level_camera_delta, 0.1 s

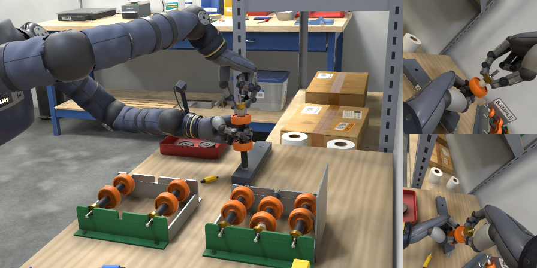R 74 333 1162, 5 99 -10, 91 0 43, 17, tips 10 30 123, 24 60 125, 7 65 126, -9 41 57, -21 40 52. L 81 409 1141, 42 6 -91, -91 -1 -42, 0, tips 17 -44 122, 24 -53 125, 6 -50 124, -10 -42 56, -22 -41 51. Base. Camera 523, -1 33 94, 100 4 0

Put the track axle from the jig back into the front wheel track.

R499497501501535496485t511528489i498490496m499481491r499501499l500501499 L496501517500498500500t504465477i493523488m499517488r500500500l500500500 B500500500
